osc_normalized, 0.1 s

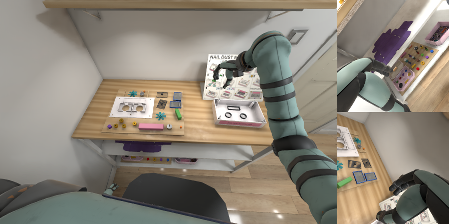R 525 -130 1136, 0 1 -100, 83 56 1, 44, tips 13 11 104, 18 67 105, 3 68 105. L 68 329 635, 0 1 -100, -100 0 0, 81, tips 13 10 103, 18 -89 104, 3 -89 105. Base. Head 10 51. Camera 74 7 1482, 59 11 -80, 18 -98 -1

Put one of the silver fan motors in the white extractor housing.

[0.004, 0.006, -0.001, 0.000, 0.000, 0.000, -0.09, 0.000, 0.000, 0.000, 0.000, 0.000, 0.000, 0.000, 0.000, 0.000, 0.003, 0.003, -0.002, 0.000, 0.000, 0.000, -1.00, 0.000, 0.000, 0.000, 0.000, 0.000, 0.000, 0.000, 0.000, 0.000, 0.073, 0.092, 0.064, 0.000, 0.000]
